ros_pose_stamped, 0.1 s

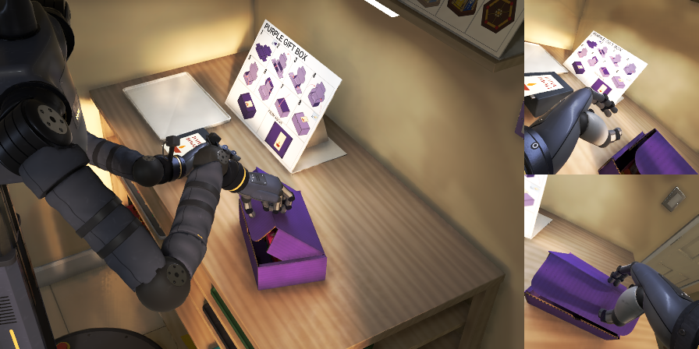R 506 -75 165, 12 10 -99, 99 1 12, 55, tips 15 12 124, 23 82 126, 6 82 125, -10 41 62, -21 40 56. L 459 123 148, 89 -23 -39, -28 -96 -8, 29, tips 15 -25 124, 24 -69 126, 6 -69 125, -10 -40 66, -21 -39 59. Base. Camera 264 -1206 1178, 16 77 -62, 98 -20 0
right_pose: {position: {x: 0.5058, y: -0.0748, z: 0.1649}, orientation: {x: 0.698, y: 0.712, z: 0.078, w: 0.005}}
right_gripper: {position: 0.0546}
right_thumb: {thumb_x: 0.0154, thumb_y: 0.0121, thumb_z: 0.1244}
right_index: {index_x: 0.0235, index_y: 0.0815, index_z: 0.1257}
right_middle: {middle_x: 0.0065, middle_y: 0.0819, middle_z: 0.1248}
right_ring: {ring_x: -0.0095, ring_y: 0.0409, ring_z: 0.0616}
right_little: {little_x: -0.0213, little_y: 0.0401, little_z: 0.0556}
left_pose: {position: {x: 0.4587, y: 0.1233, z: 0.1478}, orientation: {x: 0.822, y: -0.143, z: 0.550, w: 0.045}}
left_gripper: {position: 0.0289}
left_thumb: {thumb_x: 0.0146, thumb_y: -0.0250, thumb_z: 0.1244}
left_index: {index_x: 0.0239, index_y: -0.0686, index_z: 0.1255}
left_middle: {middle_x: 0.0061, middle_y: -0.0691, middle_z: 0.1251}
left_ring: {ring_x: -0.0097, ring_y: -0.0401, ring_z: 0.0656}
left_little: {little_x: -0.0211, little_y: -0.0394, little_z: 0.0595}
base: {forward: 0.0000, left: 0.0000, turn_left: 0.000}

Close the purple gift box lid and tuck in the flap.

right_pose: {position: {x: 0.5042, y: -0.0750, z: 0.1533}, orientation: {x: 0.690, y: 0.709, z: 0.133, w: 0.057}}
right_gripper: {position: 0.0361}
right_thumb: {thumb_x: 0.0154, thumb_y: 0.0191, thumb_z: 0.1244}
right_index: {index_x: 0.0235, index_y: 0.0775, index_z: 0.1257}
right_middle: {middle_x: 0.0064, middle_y: 0.0785, middle_z: 0.1247}
right_ring: {ring_x: -0.0105, ring_y: 0.0418, ring_z: 0.0610}
right_little: {little_x: -0.0210, little_y: 0.0401, little_z: 0.0555}
left_pose: {position: {x: 0.4517, y: 0.1521, z: 0.1533}, orientation: {x: 0.837, y: -0.191, z: 0.512, w: 0.022}}
left_gripper: {position: 0.0292}
left_thumb: {thumb_x: 0.0147, thumb_y: -0.0248, thumb_z: 0.1244}
left_index: {index_x: 0.0239, index_y: -0.0679, index_z: 0.1255}
left_middle: {middle_x: 0.0060, middle_y: -0.0686, middle_z: 0.1251}
left_ring: {ring_x: -0.0097, ring_y: -0.0398, ring_z: 0.0656}
left_little: {little_x: -0.0209, little_y: -0.0395, little_z: 0.0595}
